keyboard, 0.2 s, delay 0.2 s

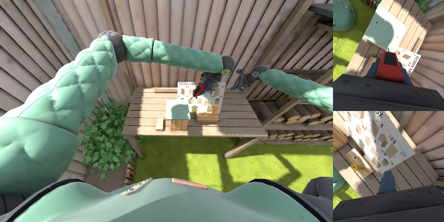R 506 580 662, -25 90 36, 45 -22 86, 0. L 210 481 536, -30 93 22, -26 -30 92, 43. Base. Head 0 52. Camera 1643, -1 79 61, 100 1 0

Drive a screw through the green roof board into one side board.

R> a1 L> a44 r12 w6 k5 e1 l6 x10
